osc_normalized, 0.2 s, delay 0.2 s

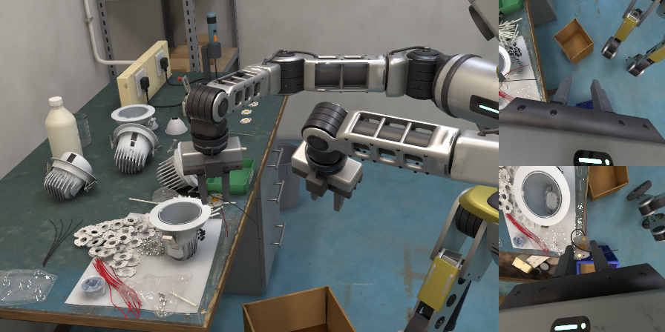R 534 -313 208, -5 -13 -99, -89 45 -1, 32. L 408 -123 242, -31 -35 -88, -37 90 -22, 36. Camera 1018 570 796, -48 -74 -46, -82 57 -6

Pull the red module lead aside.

[-0.173, 0.058, 0.087, -0.007, 0.001, 0.059, 0.60, 0.030, -0.141, -0.103, -0.174, 0.226, 0.179, 0.35]
